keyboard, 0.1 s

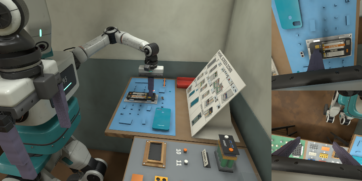R -192 283 282, 0 100 0, 14 0 99, 128. L 70 532 903, 0 100 0, -98 0 17, 0. Base. Camera 568, -2 49 87, 100 3 0

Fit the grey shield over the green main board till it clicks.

L> f4
